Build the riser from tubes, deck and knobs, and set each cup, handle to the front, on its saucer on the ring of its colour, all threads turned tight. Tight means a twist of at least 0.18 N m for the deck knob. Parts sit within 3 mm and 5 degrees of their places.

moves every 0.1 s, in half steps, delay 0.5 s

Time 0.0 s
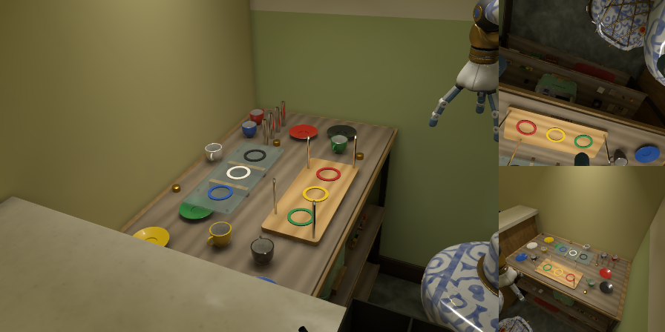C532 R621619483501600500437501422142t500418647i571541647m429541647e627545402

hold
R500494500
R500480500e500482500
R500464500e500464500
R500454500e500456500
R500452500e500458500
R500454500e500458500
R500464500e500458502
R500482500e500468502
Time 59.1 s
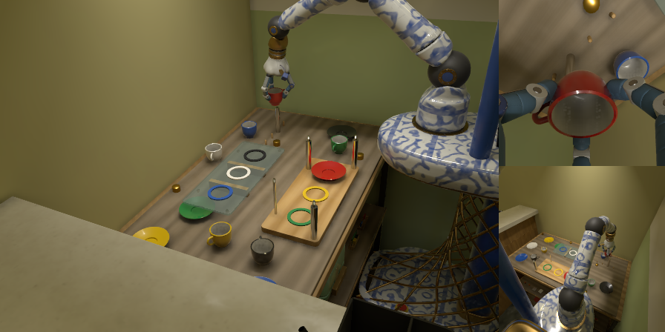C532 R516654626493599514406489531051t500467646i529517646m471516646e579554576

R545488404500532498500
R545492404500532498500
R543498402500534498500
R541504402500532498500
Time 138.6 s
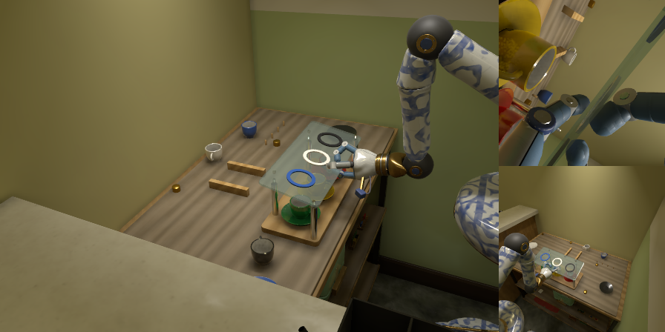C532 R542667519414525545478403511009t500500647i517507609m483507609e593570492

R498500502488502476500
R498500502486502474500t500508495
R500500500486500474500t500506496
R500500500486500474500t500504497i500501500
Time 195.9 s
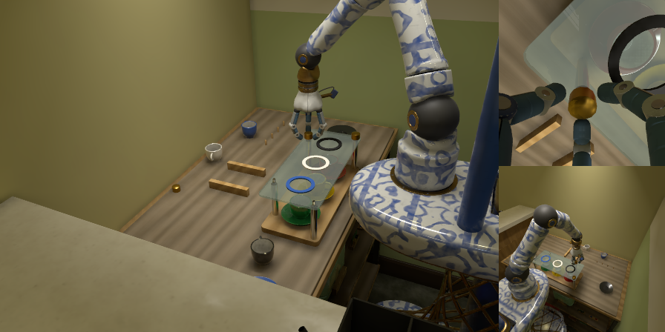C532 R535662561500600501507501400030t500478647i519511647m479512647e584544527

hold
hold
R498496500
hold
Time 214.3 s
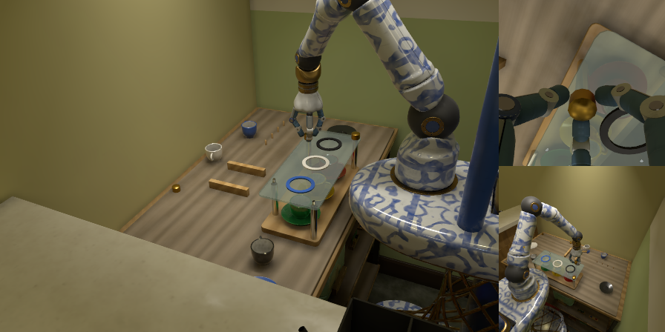C532 R535663561500600500586500449030t500477646i519512646m479511646e554545504

R500500500500386502500
R500500500500388502500
R500498500500388500500
R500498500500388500500
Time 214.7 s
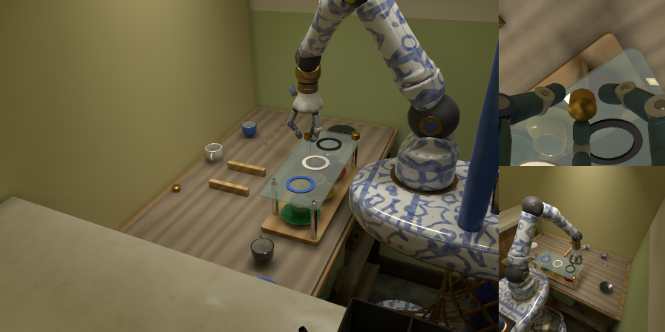C532 R535663560501600500599499513037t500474646i522514646m477513646e558543507

R500500500500386500500
R502500500500386500500
R500500500500386500500
R500500500498388500500
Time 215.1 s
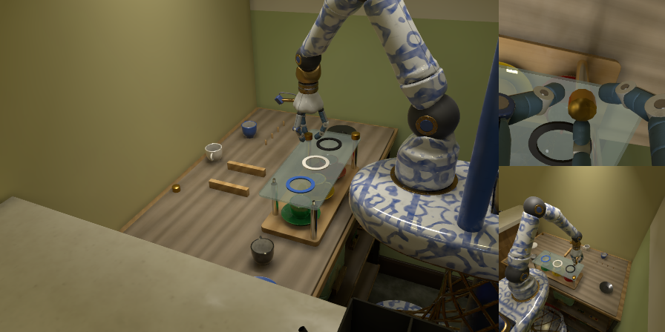C532 R535663560500600501555499584037t500473646i523514646m476513646e564542510

R500498500498388500500
R500498500500388500500
R500500500500386500500
R500500498500386500500
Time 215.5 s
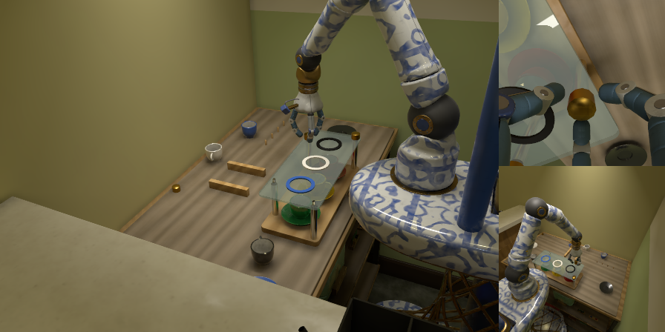C532 R535663560500600501472499596037t500473646i523514646m476513646e568542514

R500500500500388500500
R500500500500388500500
R500500500500386500500
R500500500500386500500
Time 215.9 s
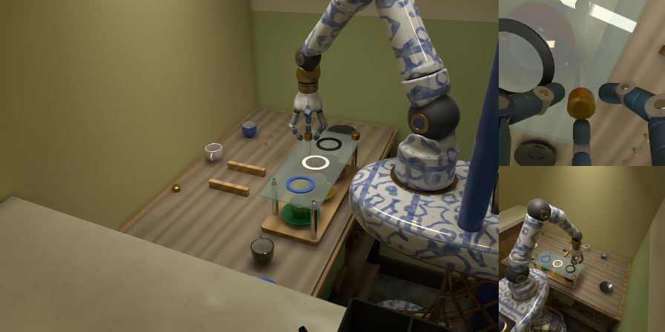C532 R535662560501600500409500542037t500473646i523514646m476513646e572542517

R500500500500388500500e528506522
R500500500500388500500
R502498500500386500500
R500498498500386500500t500504500i496497500m504498500
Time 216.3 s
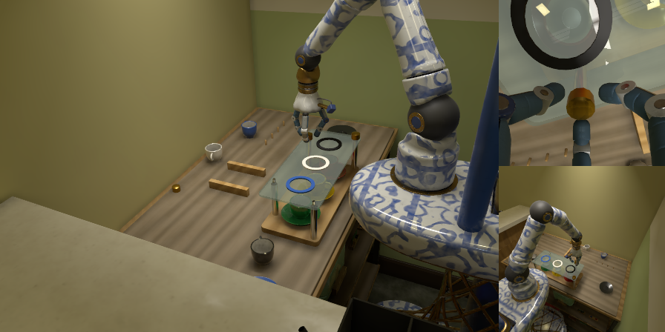C532 R535663560501600501409501459037t500473646i523514646m476513646e576542521

R500500498498388500500t500510500i492495500m509495500
R500500500498414500500t500511500i491494500m510495500
R500500502500458502500t500503499i496497498m505498498
Rt500505497i491495495m508495495
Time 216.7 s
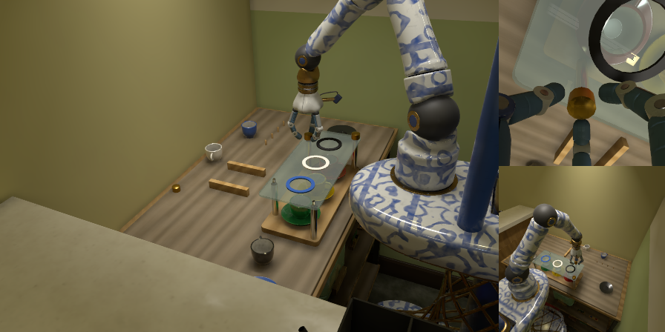C532 R535662560501600501471501404037t500473646i523514646m476513646e582544525

Rt500510493i485491490m514492490
Rt500512494i484490491m515492492
R500498500500526500500
R500496500500570500500m513492493
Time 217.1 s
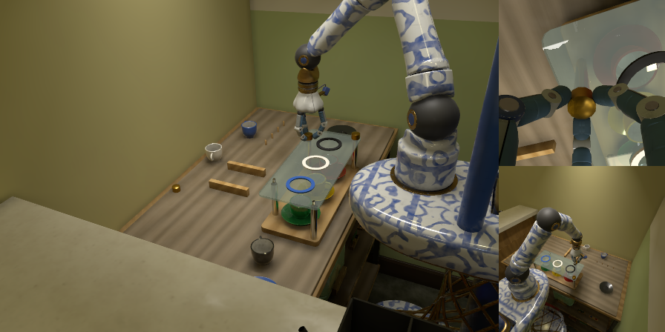C532 R535663561500600500531500405023t500480647i517510647m483510647e586545529

R500496500500602498500
R500496500500612498500m512492493
R500496500500614500500
R502496500500614500500
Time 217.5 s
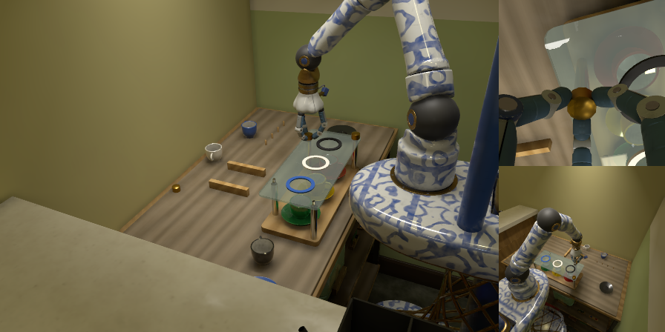C532 R535663560500600500524500403021t500481645i516509645m485509645e585545528

R502496500500614500500
R500498498500614498500
R502498498500612498500
R502496498500612500500
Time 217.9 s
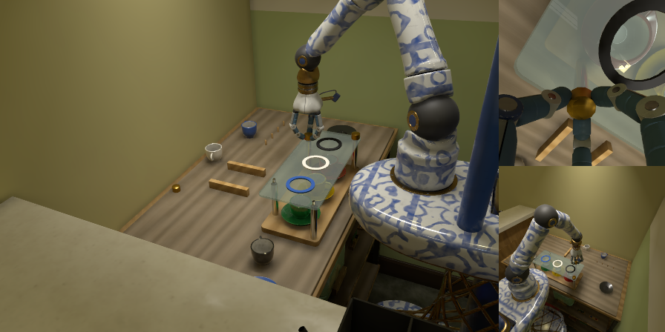C532 R535663560500600500447500415020t500481645i516509645m485509645e580543524

R502496498500612500500
R502498498500614500500
R500498498498614500500
R500496498498614500500
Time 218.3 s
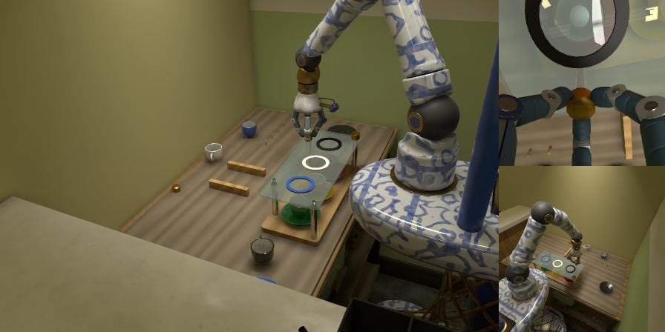C532 R535663561500600500401500485020t500481645i515509645m484509645e575542520

R500498498500612500500
R500498496500612500500
R500498498500614500500
R500498498500614500500
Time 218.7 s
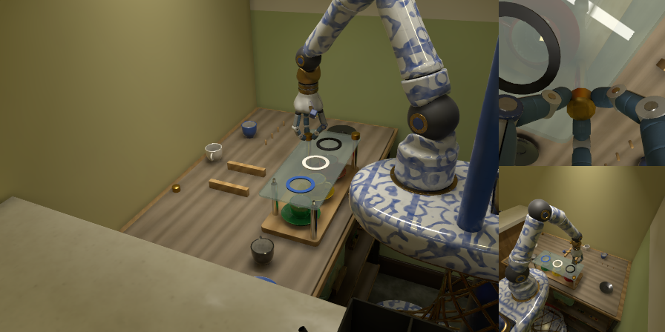C532 R535663561500600500424500565020t500481645i515509645m484509645e571542516

R500498498500612500500
R498498498498612500500i487490491m512491493
R498498498500612500500e484502486
R498498498500614500500
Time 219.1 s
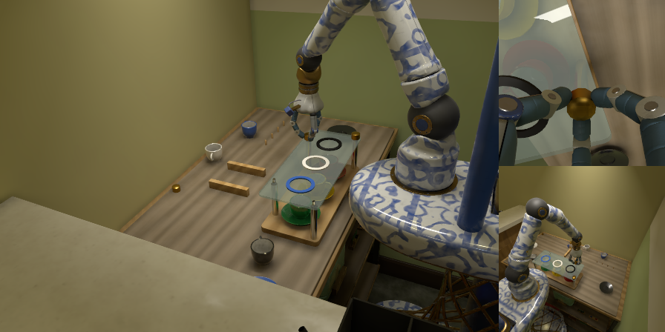C532 R535663561500600501499499600020t500481645i515509645m484509645e566542513

R498498498500614500500
R498498500500612500500
R498498500500612500500t500506497i493495496m506496497
R498498500500614500500t500501500i500500501m501500500
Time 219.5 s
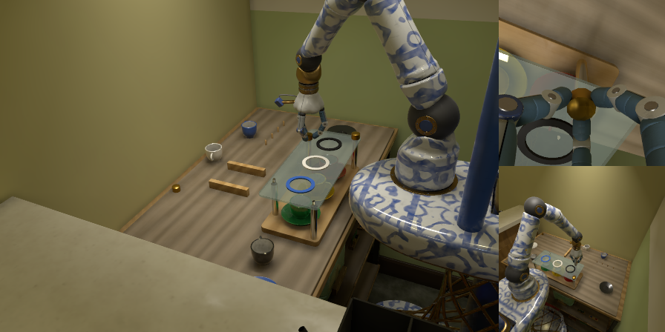C532 R535663561500600500574500567020t500481645i515509645m484509645e562543509

R498498500502588500500t500499500i501500500m499500500
R500498502502542500500t500498500i501501500m498500500
Rt500498500
hold
